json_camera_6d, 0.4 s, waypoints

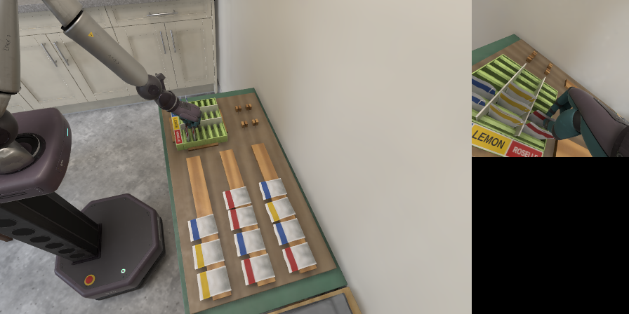R -171 -123 930, -5 58 82, 98 -12 15, 0, tips 16 39 123, 16 54 124, 6 45 62, -10 42 56, -22 42 51. Base. Camera 808, 3 -57 -82
{"arm": {"position": [-0.171, -0.123, 0.930], "rotation": [-0.187, -0.808, 0.558, 0.981, -0.124, 0.150], "gripper": 0.000, "thumb": [0.016, 0.039, 0.123], "index": [0.016, 0.054, 0.124], "middle": [0.006, 0.045, 0.062], "ring": [-0.010, 0.042, 0.056], "little": [-0.022, 0.042, 0.051]}, "base": [0.000, 0.000, 0.000]}

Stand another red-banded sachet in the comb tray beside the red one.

{"arm": {"position": [-0.171, -0.118, 0.937], "rotation": [-0.187, -0.809, 0.557, 0.981, -0.125, 0.148], "gripper": 0.000, "thumb": [0.016, 0.046, 0.121], "index": [0.018, 0.046, 0.121], "middle": [0.006, 0.046, 0.062], "ring": [-0.010, 0.042, 0.057], "little": [-0.021, 0.042, 0.051]}, "base": [0.000, 0.000, 0.000]}
